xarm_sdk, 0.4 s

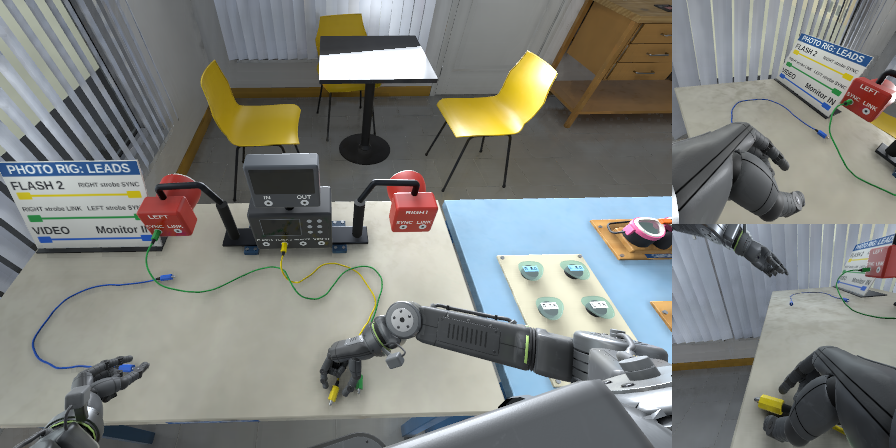R 256 -54 16, -57 39 -72, 57 83 0, 16, tips 12 19 104, 13 59 105, 6 36 62, -8 34 55, -18 33 50. L 360 282 129, 56 -53 -63, -56 -81 17, 15, tips 12 -20 104, 12 -59 105, 6 -37 63, -8 -34 56, -18 -33 50. Base. Head -15 50. Camera 126 -19 686, 62 -17 -77, -26 -97 0
right.set_servo_cartesian([256.3, -54.2, 15.7, 179.9, -44.0, 145.6])
right.set_gripper_position(168)
right.move_thumb(12.1, 19.3, 104.0)
right.move_index(12.6, 59.4, 105.2)
right.move_middle(5.6, 36.1, 61.8)
right.move_ring(-7.9, 33.6, 55.2)
right.move_little(-18.0, 32.6, 50.0)
left.set_servo_cartesian([360.3, 281.6, 128.6, 164.6, -48.9, -23.2])
left.set_gripper_position(163)
left.move_thumb(12.3, -19.6, 104.4)
left.move_index(12.4, -58.7, 105.0)
left.move_middle(5.5, -36.6, 62.7)
left.move_ring(-8.3, -34.0, 55.6)
left.move_little(-17.9, -32.9, 50.3)
base.move(0.0, 0.0, 0.0)
head.move(-15.0, 50.1)

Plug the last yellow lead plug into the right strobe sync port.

right.set_servo_cartesian([254.3, -53.1, 8.3, 179.9, -43.9, 145.7])
right.set_gripper_position(181)
right.move_thumb(12.5, 18.4, 105.0)
right.move_index(13.2, 59.5, 105.0)
right.move_middle(5.5, 36.2, 61.1)
right.move_ring(-7.9, 33.7, 54.7)
right.move_little(-17.9, 32.7, 50.1)
left.set_servo_cartesian([360.5, 281.6, 128.5, 164.5, -48.9, -23.1])
left.set_gripper_position(164)
left.move_index(12.3, -58.8, 105.0)
left.move_middle(5.5, -36.5, 62.8)
left.move_ring(-8.3, -34.0, 55.7)
left.move_little(-17.7, -32.9, 50.3)
base.move(0.0, 0.1, 0.0)
head.move(-15.0, 50.0)
